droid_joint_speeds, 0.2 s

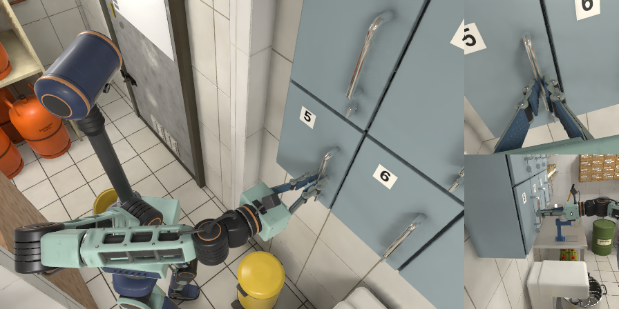R joints -62 -42 -60 111 -139 -34 -76, 507 -4 1519, 76 65 -9, 65 -76 0, 11. Torso joints 442. Camera 365 -442 2151, -7 61 -79, 99 11 0

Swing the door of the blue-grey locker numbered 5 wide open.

[0.23, -0.05, 0.18, 0.14, 0.01, 0.11, 0.01, 1.00, 0.000]
